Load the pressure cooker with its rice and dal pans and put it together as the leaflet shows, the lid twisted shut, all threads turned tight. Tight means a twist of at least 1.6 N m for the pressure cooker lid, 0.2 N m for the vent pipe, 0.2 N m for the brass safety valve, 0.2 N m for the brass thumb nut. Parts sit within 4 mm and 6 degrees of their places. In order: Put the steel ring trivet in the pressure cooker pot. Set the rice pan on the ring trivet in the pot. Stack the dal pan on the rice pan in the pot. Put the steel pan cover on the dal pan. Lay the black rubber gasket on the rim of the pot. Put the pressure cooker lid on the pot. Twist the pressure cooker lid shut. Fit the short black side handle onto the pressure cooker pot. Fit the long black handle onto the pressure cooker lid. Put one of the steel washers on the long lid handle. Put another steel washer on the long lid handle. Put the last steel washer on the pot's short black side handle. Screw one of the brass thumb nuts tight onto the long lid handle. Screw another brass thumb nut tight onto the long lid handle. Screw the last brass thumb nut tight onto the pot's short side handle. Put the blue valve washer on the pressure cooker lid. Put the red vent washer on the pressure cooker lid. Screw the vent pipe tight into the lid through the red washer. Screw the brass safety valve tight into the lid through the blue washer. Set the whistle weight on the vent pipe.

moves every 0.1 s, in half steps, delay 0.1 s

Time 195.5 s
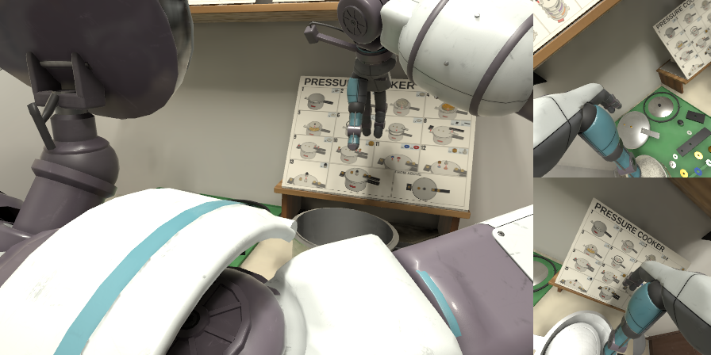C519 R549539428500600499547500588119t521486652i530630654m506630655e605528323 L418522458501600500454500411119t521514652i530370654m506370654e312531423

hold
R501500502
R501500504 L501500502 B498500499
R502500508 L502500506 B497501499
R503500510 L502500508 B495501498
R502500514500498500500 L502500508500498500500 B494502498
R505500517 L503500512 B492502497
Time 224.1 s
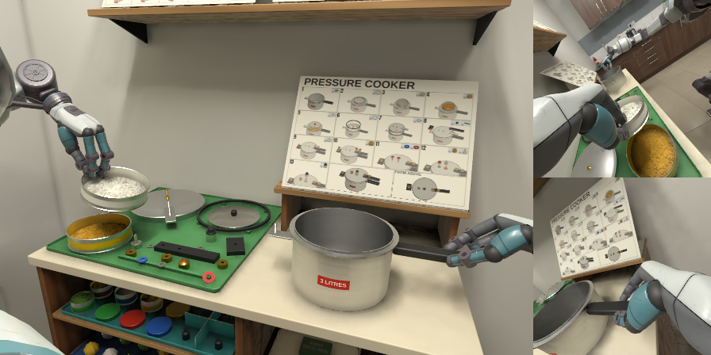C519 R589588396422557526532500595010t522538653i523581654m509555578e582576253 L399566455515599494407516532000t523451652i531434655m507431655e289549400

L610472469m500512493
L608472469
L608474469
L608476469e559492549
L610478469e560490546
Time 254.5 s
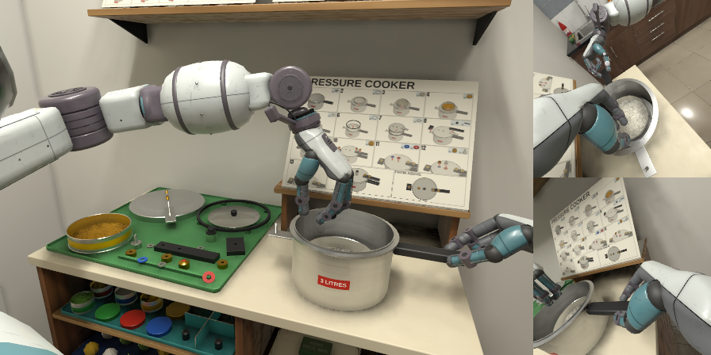C519 R589588396422557526532500595010t522537653i523581654m509555578e582576253 L526576419479598506408478531017t521461653i530423655m506423654e402533434

L500500500501500498500
hold
hold
L495512505503500510500t500499500i500502500
L490526511507500517500t500495499i500504499m500502500
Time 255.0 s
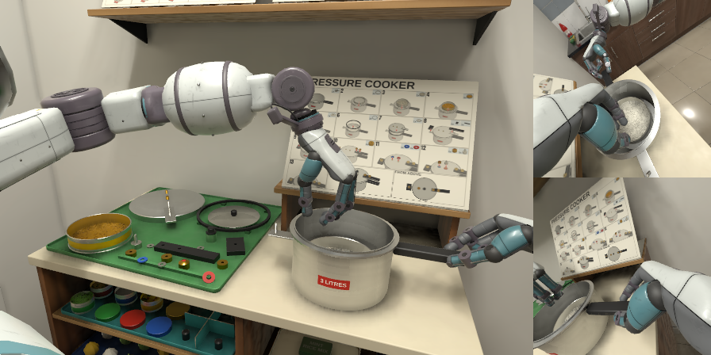C519 R589588396422557526532500595010t522537653i523581654m509555578e582576253 L526576419478597507408477531017t521461653i530424655m506423654e404533434

L492538508507502517500t500499500i500502500m500501500
L495542503506502515500i500499500m500501500
L496542501504500514500i500499500
L496540501505500511500
L495538503505500509500e510504497
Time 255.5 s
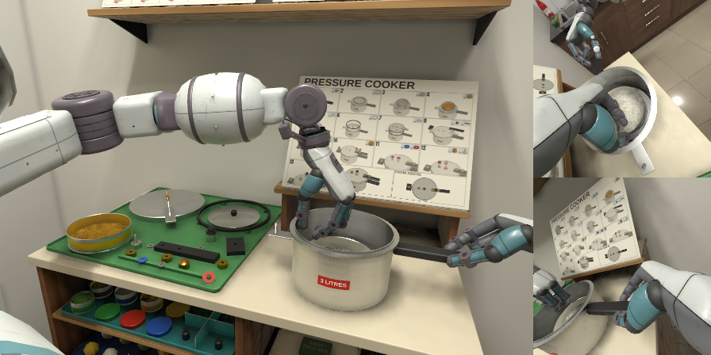C519 R589588396422557526532500595010t522537653i523581654m509555578e582576253 L524586421465593512412463530012t522457653i530425654m506424654e410535433

L494536502502500508500e508502498
L495534503501500504500t499504501
L495532503501500502500t499505501
L495526503501500502500t499506501
L495526503501500502500t499506502
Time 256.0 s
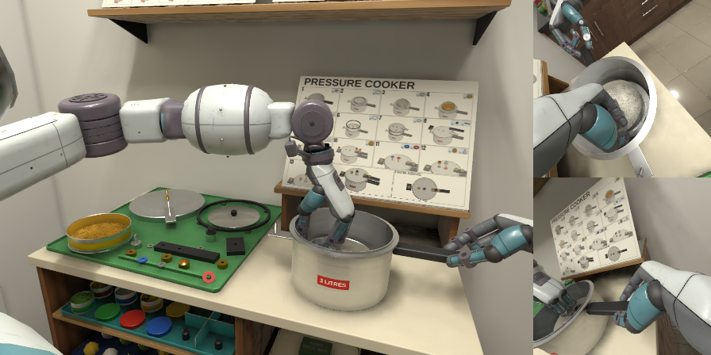C519 R589588396422557526532500595010t522537653i523581654m509555578e582576252 L524593421461591513414458529011t522456652i530425654m506424654e412536432

L495518503t499507502
hold
Lt499507501
hold
Lt500502500i500501500m500502500
Lt500501500i500504500m500505500
Lt500501500i500505500m500505500
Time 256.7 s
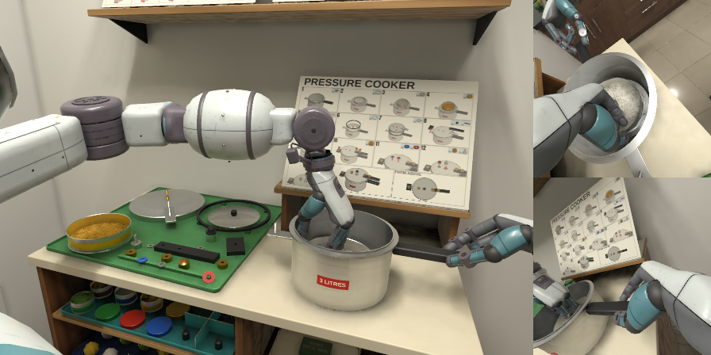C519 R589588396422557526532500595011t522537653i523581654m509555578e582576253 L523596421459590514415457529010t521457653i530427655m506427655e413537432

Lt500501500i500505500m500505500
Li500505500m500505500
Li500505500m500502500
Lt500497499i500503499m500502499
Lt502485495i500509496m500506497
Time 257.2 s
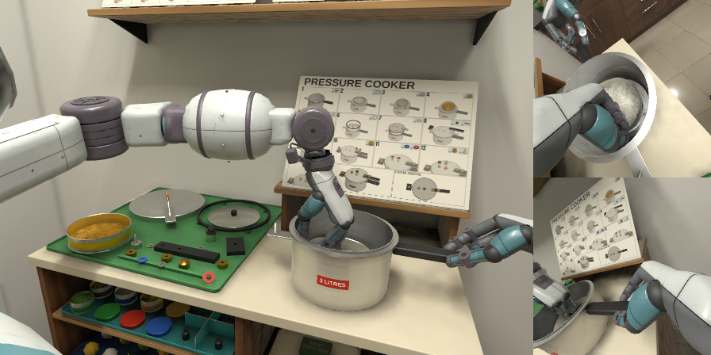C519 R589588396422557526532500595010t522537653i523581654m509555578e582576253 L523596421460590514414457529004t521456653i530434655m506430655e412537432

Lt503474490i499515493m500510495
Lt503471488i499516492m501511494
Lm501512494
L497504503
L497506503
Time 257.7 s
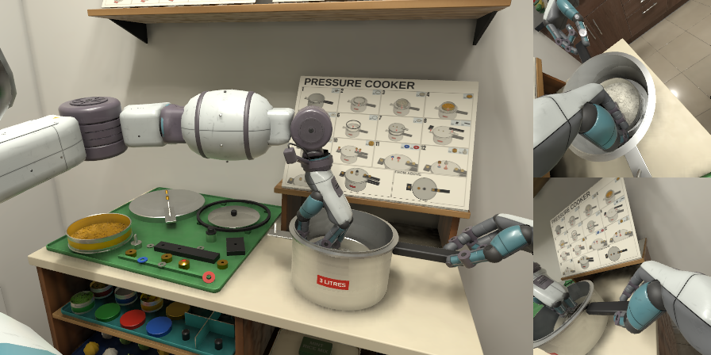C519 R589588396422557526532500595010t522537653i523581654m509555578e582576253 L523596421461591514414458530000t521454652i529436653m506431655e411537432

hold
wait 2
L503498497499498496500
L509488494497498490500
L509474495492500479500
L509466495490500470500
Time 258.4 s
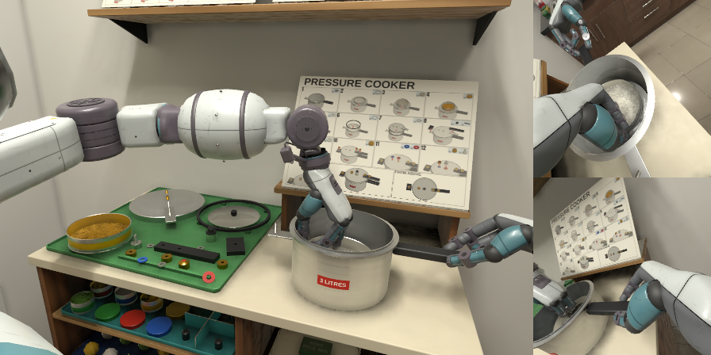C519 R589588396422557526532500595010t522537653i523581654m509555578e582576253 L524594420468594511411466530000t521454652i529436653m506433654e408539434

L504468499487500466500e438522517
L502474501486500464500e434526516
L502476501486500462500
L500478500486500462500
L496470501486500464500
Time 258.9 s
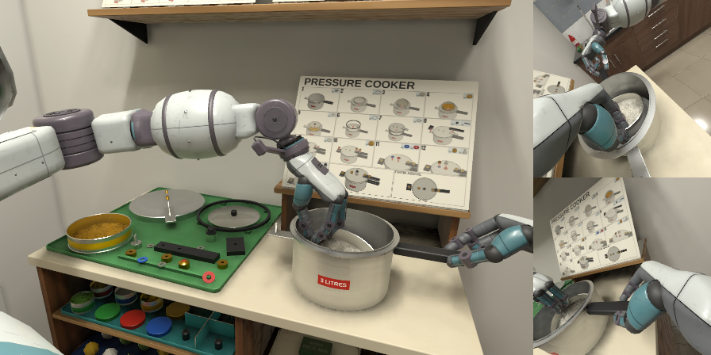C519 R589588396422557526532500595010t522537653i523581654m509555578e582576252 L526587420498600501406498533000t521451651i529435653m506432654e392547437

L494458502487500468500
L491442505492498477500t504476491i500519492m501512494
L491426505494500487500e478484502
L490420503496500493500e490470501
L491418505e496466499
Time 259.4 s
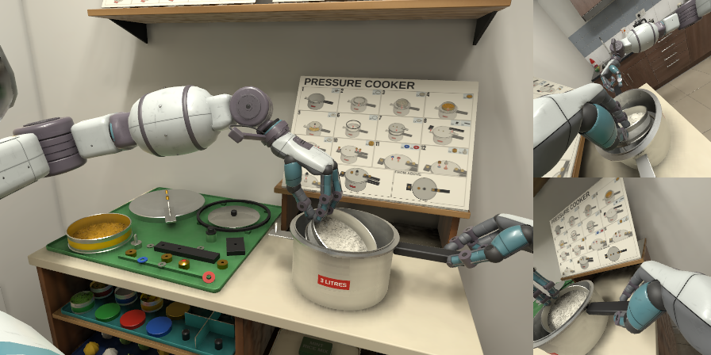C519 R589588396422557526532500595010t522537653i523581654m509555578e582576252 L525572420516599495407517532000t521446650i533438653m507437652e383547438

L485422506t504478490i496515493m500507497e491464498
L477422508e491466498
L470444510e479480499
L479476508500500500500e485488500
Rt504528491i506469488 Li497516492e492500500
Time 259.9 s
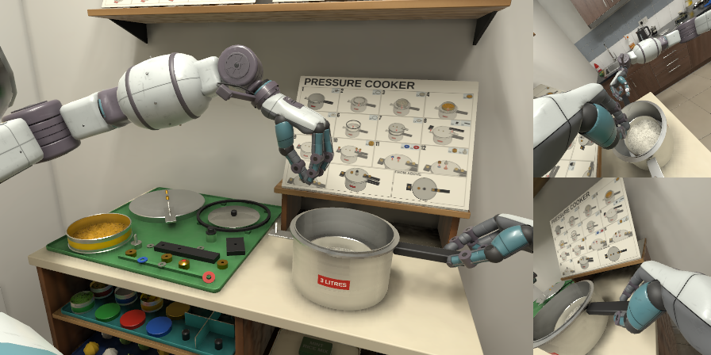C519 R589588396422557526532500595010t522537653i523581654m509555578e582576253 L519556422516598495407517532000t520446650i532437653m506438652e381541438

hold
Lt504482493i497514494m500505498
Lt503489495i499509496m500502499
R498498499500500500500 Lt503495498i500506498m499500500
L503510497502500508500t502497498i501503499m500498500
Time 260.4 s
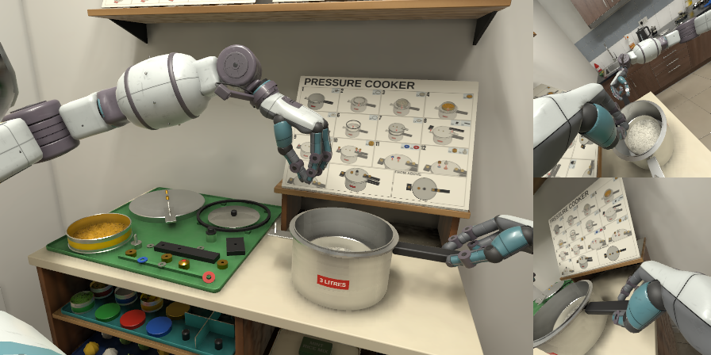C519 R589589396422557526533501594011t525537653i528581655m509555578e582576252 L520556422516598494407517532000t520447650i531437653m506437653e380541438

L511528495507500517500t501505500i501495500m500493501
L521544492509500527500t501512502i501488502m499489502
L525554491513500532500t501513502i500487502m500489502
L527556491513500534500t500509502e573466487
L525558491514498536500t500503501i499497500
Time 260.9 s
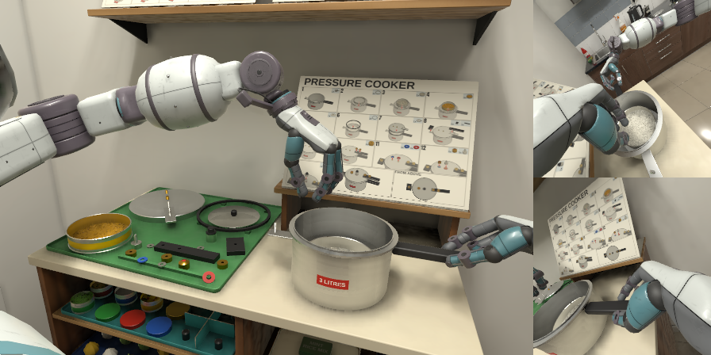C519 R589589396422557526533502594011t525537653i528581655m509555578e582576252 L523566421497600501405497532014t520459652i531425655m505425655e390538437

L515558494513498532500
L505562497512500528500i499501500
L498556501508500523500
L496550501507500519500t501499500
L496544501506500515500e521502494
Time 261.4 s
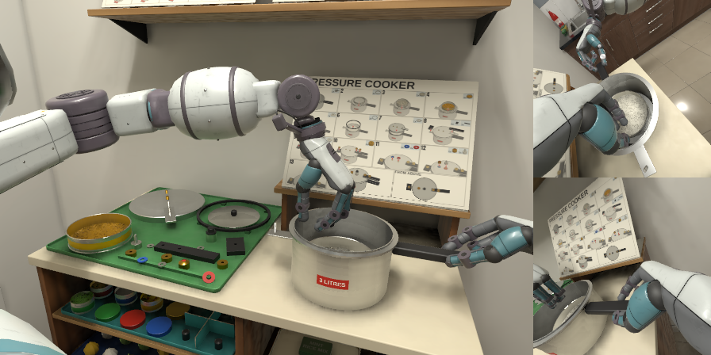C519 R589589396422557526533502594011t525537653i528581655m509555578e582576252 L524582421470595510410468530016t521461653i530424655m506424655e407534433

L496542501505500511500i500501499m500501499e517498495
L496540501505500509500
L496538501504500507500t500501501
L494536502502500506500
L496530501501500504500t500503501
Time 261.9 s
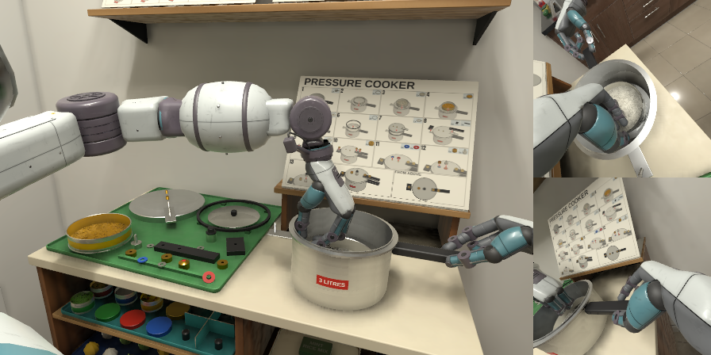C519 R589589396422557526533501594011t525537653i528580655m509555578e582576252 L524592421462592513413460529012t522458653i530425654m506425654e411535432

L496526501
Rt502528490i500468487 L498524501501500502500
L498516501
Rt505529490i505470488 Lt499504501
hold
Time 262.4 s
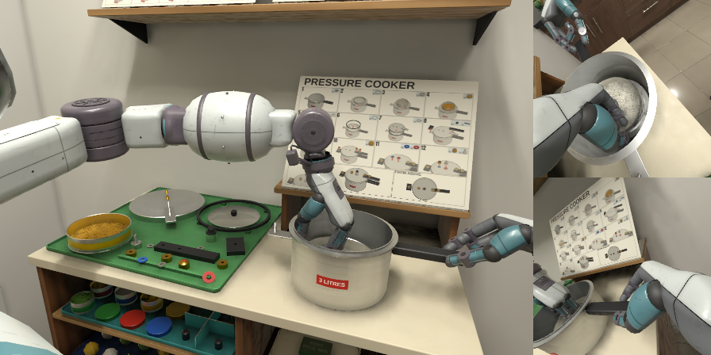C519 R589588396422557526532501595011t522537653i523580654m509555578e582576253 L523597421459590513414457529013t522458653i530425654m506425654e413538432

L497502503t499504501
Lt500501500
Lt499500500i500503500m500503500
Lt499500500i500504500m500504500
Lt499500500i500504500m500504500
Lt500501500i500504500m500504500
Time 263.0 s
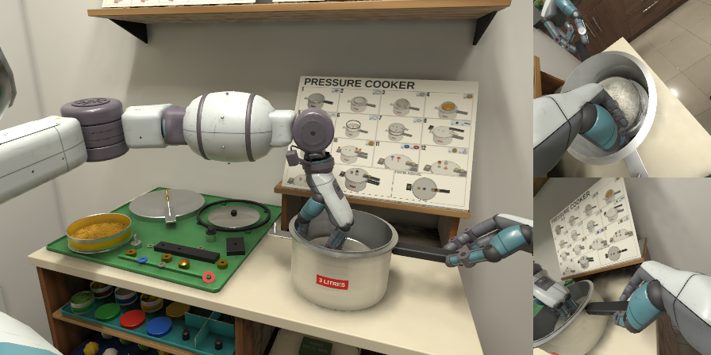C519 R589588396422557526532501595011t523537653i523580654m509555578e582576253 L523597421459590514414457529008t522457653i530429654m506429654e412538432

Li500504500m500504500
Li500505500m500501500
Li500505500m500499500
Lt500491498i500504498m500503499
Lt502480494i499510495m501507497
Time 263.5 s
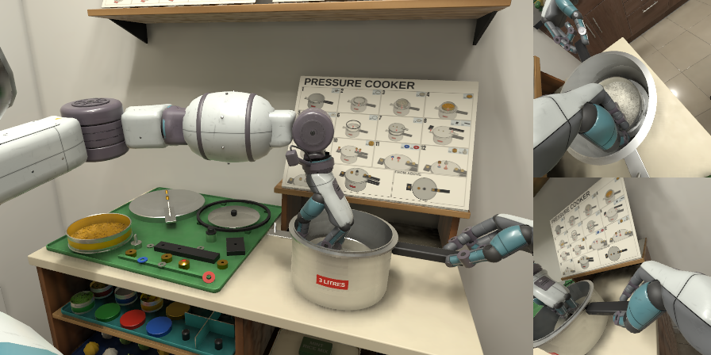C519 R589588396422557526532501595011t523537653i523580654m509555578e582576253 L523597421459590513414457529004t522457653i530434655m506430654e412538432

Lt503470488i499516491m501510495
Lt503471488m501511495
L500504500500500500500t503471488i499516493m500512495
hold
hold
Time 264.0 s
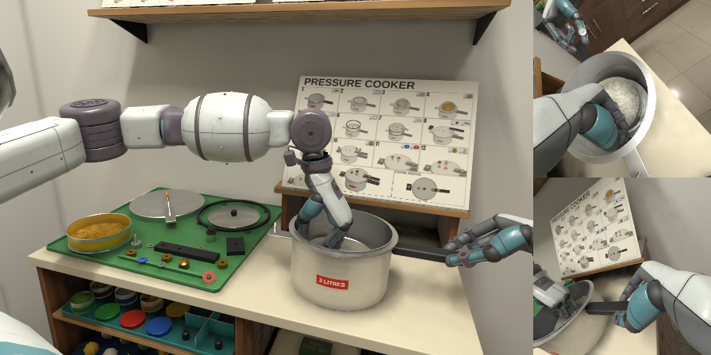C519 R589588396422557526532501595011t523537653i523580654m509555578e582576253 L523597421461591513414459529001t521455653i527436653m505430655e411538432

hold
L501500502
Rt504529490 L501496502
L502494501
L502492499
L501494498
L500498494
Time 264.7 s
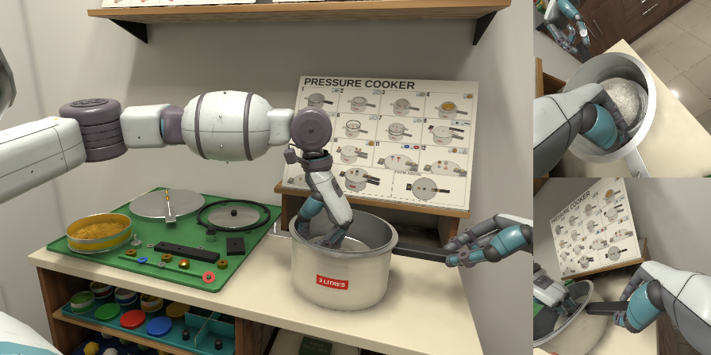C519 R589588396422557526532501595011t523537653i523580654m509555578e582576253 L523596421461591513414459529001t520455653i527436653m505431655e412538432

Li502515493m501512494
L501500498
hold
hold
Li499514494
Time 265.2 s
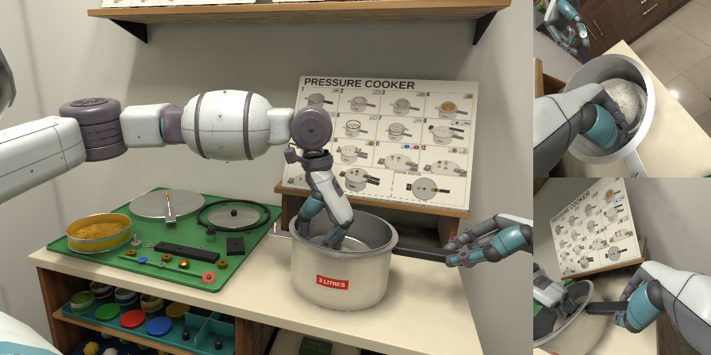C519 R589588396422557526532501595011t522537653i523580654m509555578e582576253 L523596420461591513414458529000t522455653i530436653m505432654e412538432

hold
L502498499501502502500
L501494498501504502500
L503494495502506501500
L505496495502508501500
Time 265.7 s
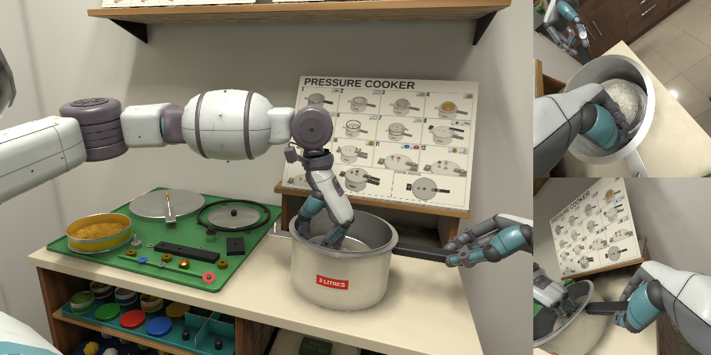C519 R589588396422557526532501595011t523537653i523580654m509555578e582576253 L523595420461591514414458531000t522455653i530436653m505432654e412538432

L503500495501506502500t501476491i499510495m501508496
Lt501478492i499509496
L499500498500502500500t501475490i499512495e502492499
Lt502472489i500514494m501508496
Lt502473489
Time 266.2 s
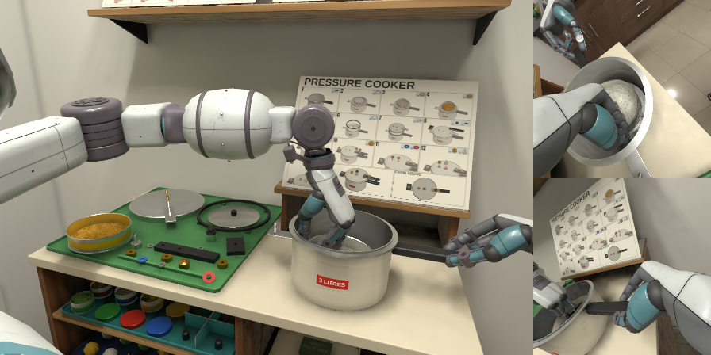C519 R589588396422557526532501595011t523537653i523580654m509555578e582577253 L523595419462591516416459534000t522455653i529435654m505433654e412537432

L502500499501500502500t501480493i500510496m501506497
Lt501477491i499511495m501507496
Lt501474489i499513494
Lt501471487i499515493m500508495
L501502496t500477491i499511495m500506497
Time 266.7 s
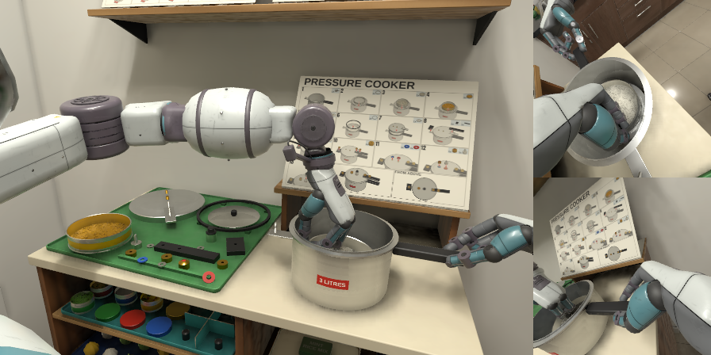C519 R589588396422557526532501595011t522537653i523580654m509555578e582577253 L524595419461591516416458534000t523454653i530435653m506434653e413537432

L500502492
L500506494t500478492i499510496
L501508498t501475490i499512495
L502508499t501472488i499514494m500506497
Lt502470487i499515494
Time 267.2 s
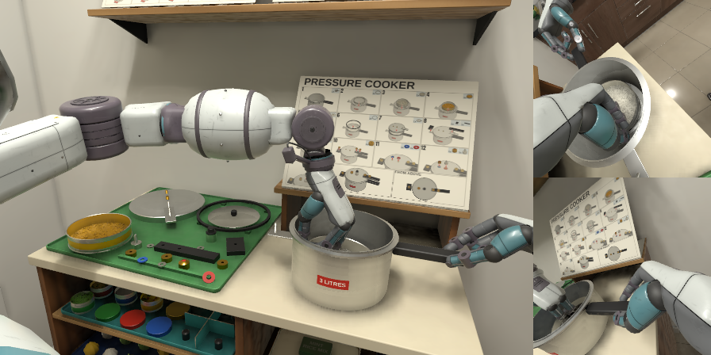C519 R589588396422557526532501595011t522537653i523580654m509555578e582577253 L523595419461591516416458534000t522455653i530435653m506435653e412537432

hold
hold
L502504499
L500508500
L500510500
Rt503529490 L500510500
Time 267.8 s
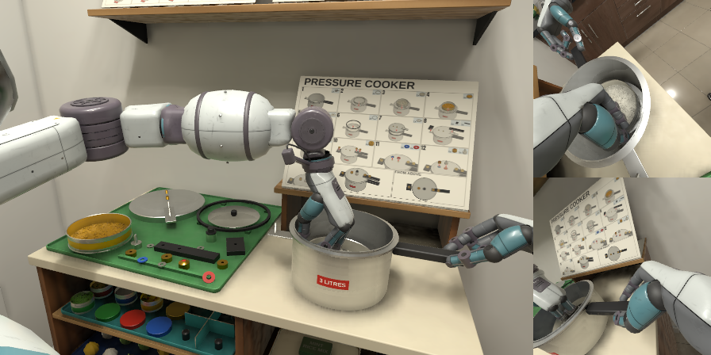C519 R589588396422557526532501595011t522537653i523580654m509555578e582577253 L523596419461591516416458534000t522455653i530436654m506435653e412538432

hold
L500506500
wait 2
L502500499
L504494499
L505488497
L507486496
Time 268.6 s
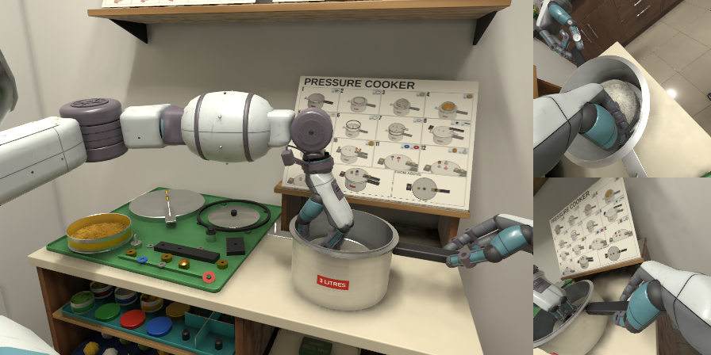C519 R589588396422557526532501595011t522537653i523580654m509555578e582577253 L523596419461591516416458534000t522455653i530436654m506435653e412538432

L509492495
L509496495
L507500496
hold
hold
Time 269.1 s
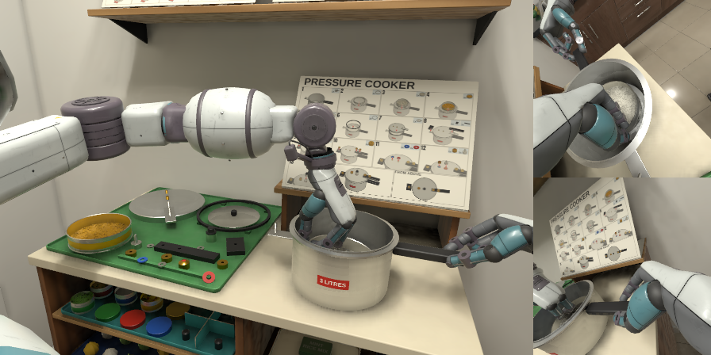C519 R589588396422557526532501595011t522537653i523580654m509555578e582577253 L524594418461591516416458534000t522455653i530436654m506436652e413537432

L502494499495494491500t501469486m501504498
L499486502492488479500
L497480505490488470500e439514518
L499478504489490466500e432520518
L501476502488490464500e428528517
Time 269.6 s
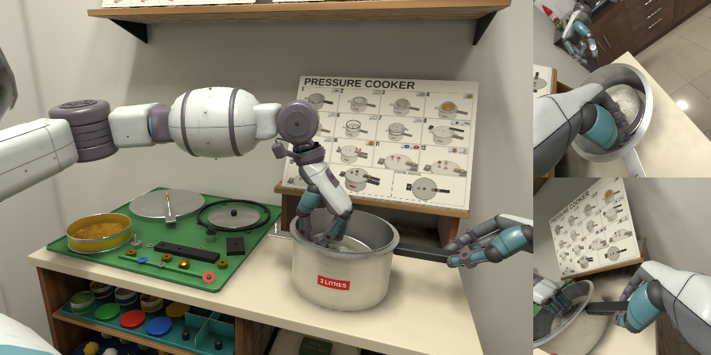C519 R589588396422557526532501595011t522537653i523580654m509555578e582576252 L525590419478597508407477529000t522452652i531435654m507433653e402540435

L499482502486492462500t502473488i498516492m500508496e424538516
L499480502488494462500e429540513
L499480502488496462500e434540509
L498478501490498470500
L497476503492498477500t503476490i501519492m500511495
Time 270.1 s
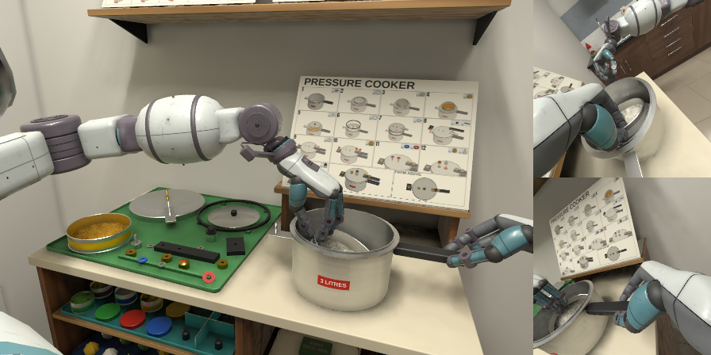C519 R589588396422557526532501595011t522537653i523580654m509555578e582576252 L526586419509600498404509525000t520450651i527433654m506431654e385549438

L498484501496498486500t503478492i502518492
L500490500t503483494i502515494m500509496
Lt503480492i501517492m501510495
Lt503477491i499518492m501511494
L501500502499500498500t503476490i499520491m501512494
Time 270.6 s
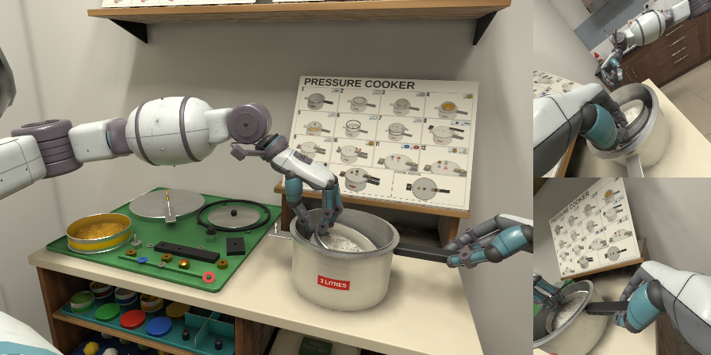C519 R589588396422557526532501595011t522537653i523580654m509555578e582576253 L526583419515599497404515524000t521450651i530433654m506431655e382550438

hold
L500500500i498519491
L503500495
L507504494500500500500
L505508497502500506500
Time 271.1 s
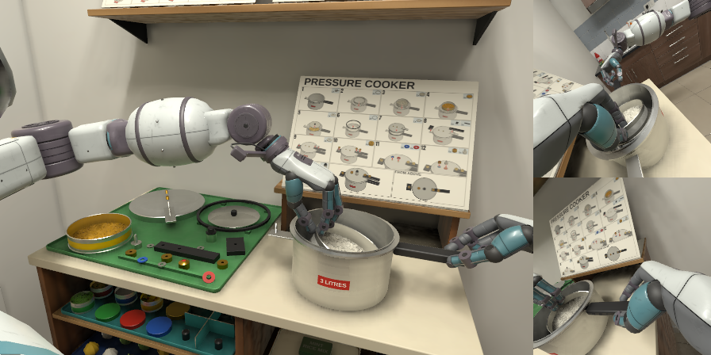C519 R589588396422557526532501595011t522537653i523580654m509555578e582576253 L526584418515599497404515524000t520450651i528433654m506431655e383551438

L502512499503500512500
L500516500505500519500
L498518501507500527500
L498518501508500531500
L500518500509500533500e561460490
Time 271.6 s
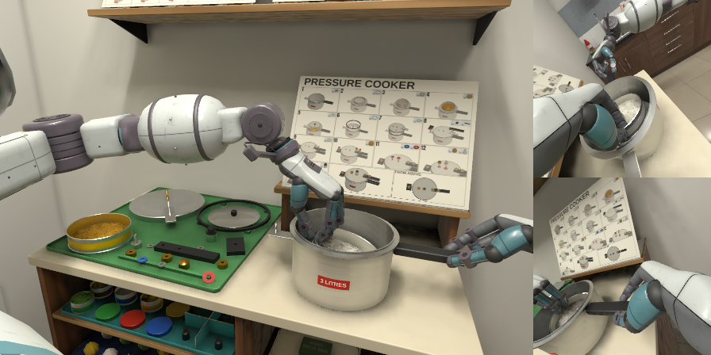C519 R589588396422557526532501595011t522537653i523580654m509555578e582576253 L525589418496600501403496524000t521451651i528434654m506433654e392546437

L500518500509500535500e563460487
L501520502509500533500e562464485
L500518500507500527500
L500512500505500519500
L500506500503500512500
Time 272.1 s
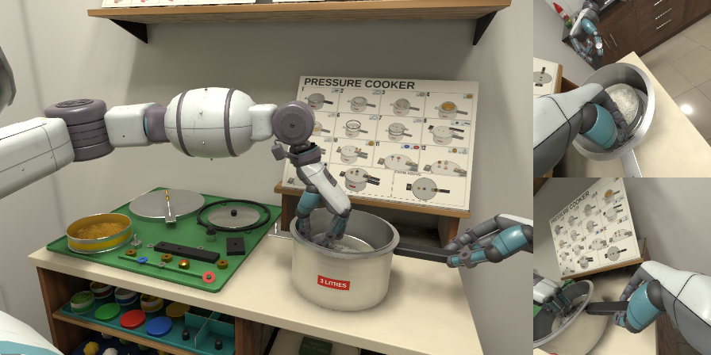C519 R589588396422557526532501595011t522537653i523580654m509555578e582576253 L524593418471595507407470524000t521452652i528435653m506433653e405538434

L501502502
hold
hold
L498502494503500503500
L497504488503500505500
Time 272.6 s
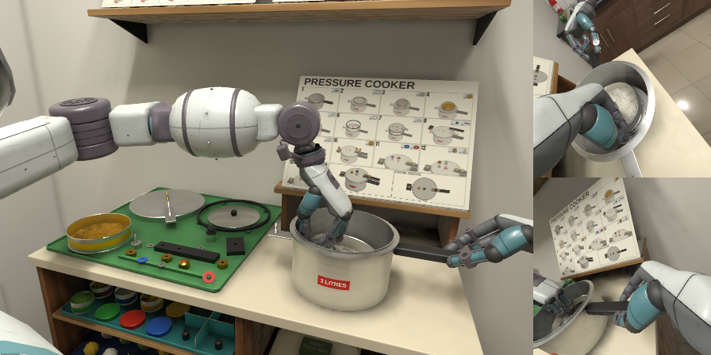C519 R589588396422557526532501595011t522537653i523580654m509555578e582576252 L524593418469595508408468523000t521453652i528435653m506433653e406538434

L497510490503500510500
L498514499503500512500
L500512500503500510500
Lt503472488i501517493m500508496
hold
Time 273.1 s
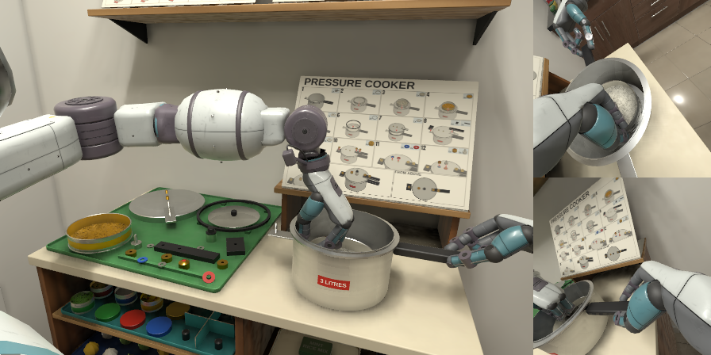C519 R589588396422557526532501595011t522537653i523580654m509555578e582576253 L523595417463592510410462523000t521454653i528435653m506434653e409537433

hold
L499506502501498504500
L498510501502498506500
L498514501502500506500
L500512500502500506500
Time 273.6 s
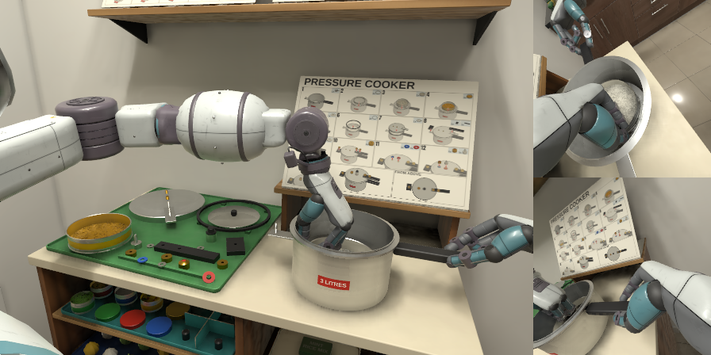C519 R589588396422557526532501595011t522537653i523580654m509555578e582576253 L523597417462592510411460523000t521455653i529436653m505434653e410538433

hold
Lt503470487i501515493
hold
hold
L498504501i498513494m501507496
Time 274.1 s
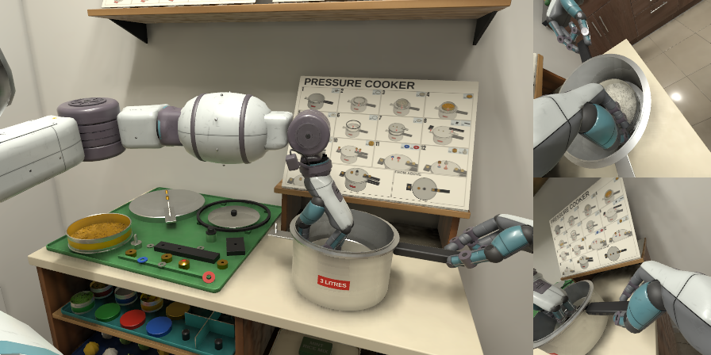C519 R589588396422557526532501595011t522537653i523580654m509555578e582576253 L523597417461591510411459522000t523455653i532436653m505434653e411538433

L498506501
hold
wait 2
L501506502501500504500t500484494i499507497m500504498
L501504502t500499500i500501500m500501500
L501502502t500501500i500499500m500499500
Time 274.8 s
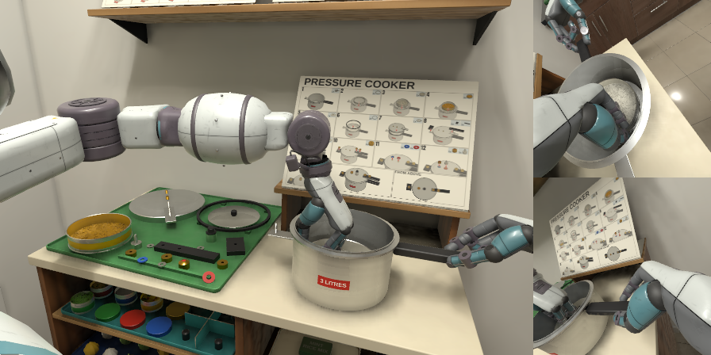C519 R589588396422557526532501595011t522537653i523580654m509555578e582576253 L523598417460591511412458522002t523456653i530435653m505434653e411538433

L501500502
L501498502t500500499i500499500m500498500
L502492499499500498500t500501500i500499500m500498500
L502470499498500492500t500504500i500494500m500494500e488490503
L500448500496500485500t499505500i500491500m500493501e469482506
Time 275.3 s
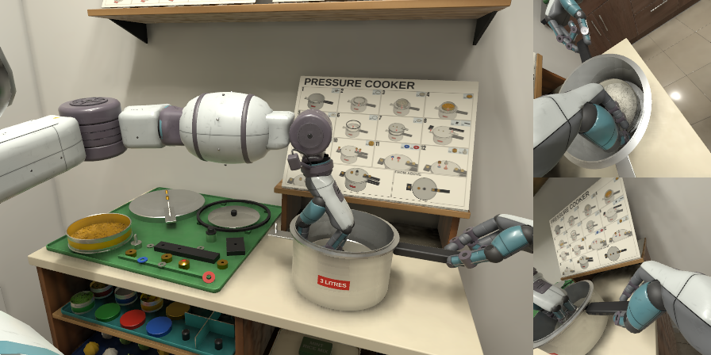C519 R589588396422557526532501595011t522537653i523580654m509555578e582576253 L523595417461592510411460522007t523458653i530432654m506430653e410537433

Rt502529490 L501432502493500473500t498504500i500492501e447486512
L499422502491500465500m500497501
L494412510488500464500t498505501
L490400517489500466500m500499501
L459418525491502475500t499500500i499500500e416498512
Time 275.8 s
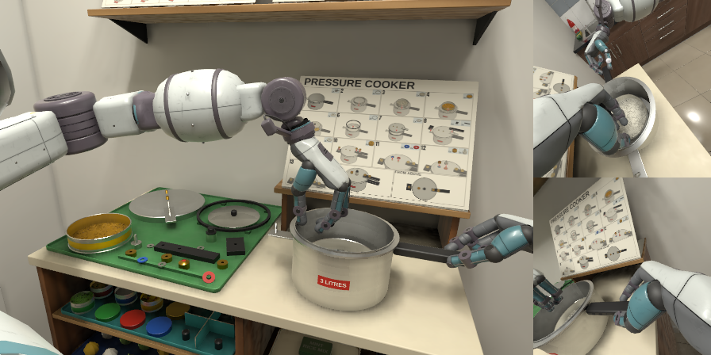C519 R589588396422557526532501595011t522537653i523580654m509555578e582576253 L524574418488599503404487524019t521463653i530424654m506424654e396536436

L423448531495502483500t500498500e402504512
L400478535497502490500t500497500e389510509
L390500536e385516504
L387508534498502499500e388522499
L387510532e386522493
